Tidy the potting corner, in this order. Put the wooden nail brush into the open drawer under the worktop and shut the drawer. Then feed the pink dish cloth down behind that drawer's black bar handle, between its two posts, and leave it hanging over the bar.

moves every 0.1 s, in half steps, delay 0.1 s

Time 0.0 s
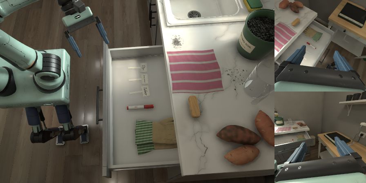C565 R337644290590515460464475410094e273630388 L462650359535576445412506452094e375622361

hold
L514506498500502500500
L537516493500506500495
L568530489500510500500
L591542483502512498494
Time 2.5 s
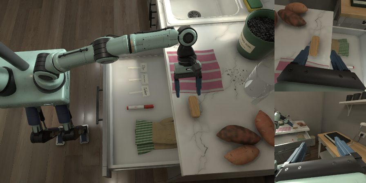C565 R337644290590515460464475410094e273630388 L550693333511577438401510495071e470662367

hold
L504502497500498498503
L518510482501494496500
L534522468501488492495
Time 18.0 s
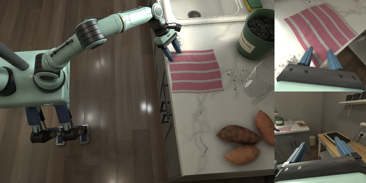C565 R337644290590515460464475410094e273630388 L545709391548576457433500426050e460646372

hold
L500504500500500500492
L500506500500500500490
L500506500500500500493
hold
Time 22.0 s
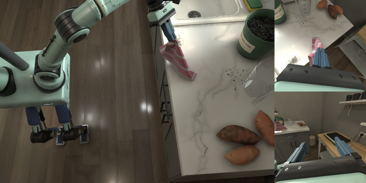C565 R337644290590515460464475410094e273630388 L535666382544577453431495428002e446633370

L458460436502530498500
L460480436502538496500
L460496432504544497500
L459508430504544497500
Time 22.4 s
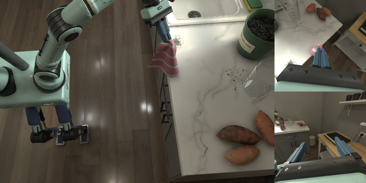C565 R337644290590515460464475410094e273630388 L527654370537577448420497439002e441630369

L459514428504544497500
L459516430502540496500
L465514441502534496500
L474510454502526496500
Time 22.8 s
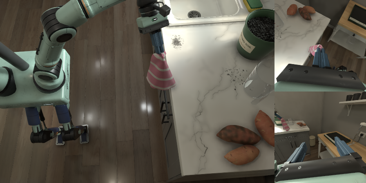C565 R337644290590515460464475410094e273630388 L520656358524578441407500463002e437628367

L485506474502516498500
hold
hold
hold
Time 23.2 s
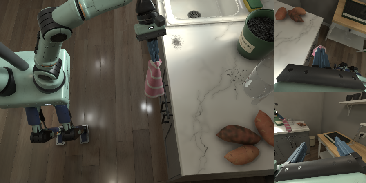C565 R337644290590515460464475410094e273630388 L516658352518578440403502474002e435627366

hold
hold
hold
hold
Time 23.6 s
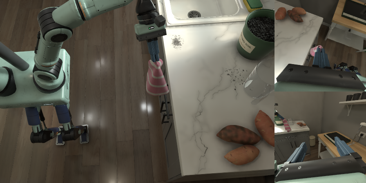C565 R337644290590515460464475410094e273630388 L516658352518578440403502474002e436627366

hold
hold
hold
hold
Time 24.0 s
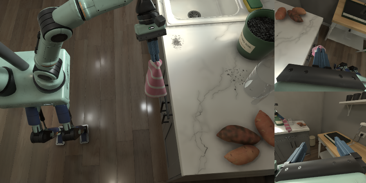C565 R337644290590515460464475410094e273630388 L516658352518578440403502474002e436627366

hold
hold
hold
hold
